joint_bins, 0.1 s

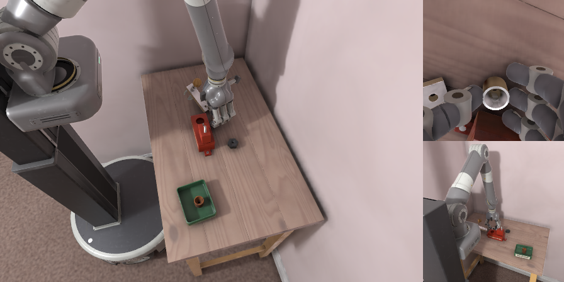R joints -1 48 0 117 -5 17 70, 515 13 34, 0 0 -100, 30 -95 0, 25, tips 0 -23 175, 30 22 177, 0 26 178, -30 22 177. Torso joints 866. Camera 342 -594 798, 14 54 -83, 97 -25 0

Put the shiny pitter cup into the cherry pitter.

128 128 128 128 128 128 128 14 128 129 128 128 128 128 128 126 128 128 128 128 128
